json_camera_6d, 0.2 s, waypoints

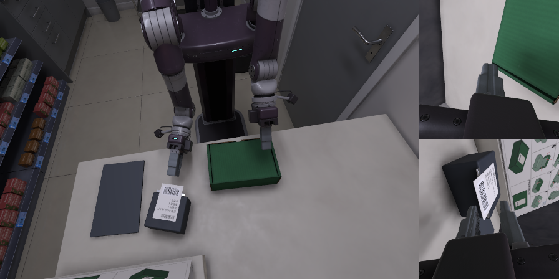R -121 111 690, -15 97 -19, -13 -21 -97, 31. L 174 18 631, 12 95 30, 0 -30 95, 0. Base. Camera 1605, -9 -49 -87
{"right": {"position": [-0.121, 0.111, 0.690], "rotation": [0.981, 0.118, -0.154, -0.128, -0.208, -0.970], "gripper": 0.031}, "left": {"position": [0.174, 0.018, 0.631], "rotation": [-0.993, 0.115, 0.033, -0.003, -0.298, 0.954], "gripper": 0.000}, "base": [0.000, 0.000, 0.000]}

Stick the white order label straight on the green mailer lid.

{"right": {"position": [-0.124, 0.126, 0.701], "rotation": [0.980, 0.118, -0.157, -0.101, -0.382, -0.919], "gripper": 0.031}, "left": {"position": [0.174, 0.019, 0.631], "rotation": [-0.993, 0.118, 0.029, -0.008, -0.303, 0.953], "gripper": 0.000}, "base": [0.000, 0.000, 0.000]}
